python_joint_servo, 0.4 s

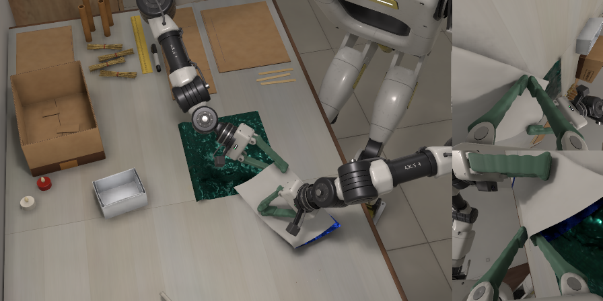R joints 110 36 -112 94 -8 30 -44, 534 -9 44, -13 91 -39, 24 -35 -90, 1. L joints 98 24 -72 75 -56 6 -45, 655 10 17, 4 -71 -71, 4 -71 71, 0. Torso joints 331. Camera 1562 523 1422, -55 -38 -75, -55 84 -3
right.servo_j([1.913, 0.633, -1.950, 1.640, -0.137, 0.528, -0.768])
right.gripper.move(0.001)
left.servo_j([1.706, 0.418, -1.260, 1.307, -0.977, 0.110, -0.794])
left.gripper.move(0.000)
torso.move(0.331)

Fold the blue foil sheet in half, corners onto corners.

right.servo_j([1.948, 0.613, -2.022, 1.619, -0.066, 0.547, -1.059])
right.gripper.move(0.000)
left.servo_j([1.704, 0.417, -1.263, 1.302, -0.975, 0.109, -0.797])
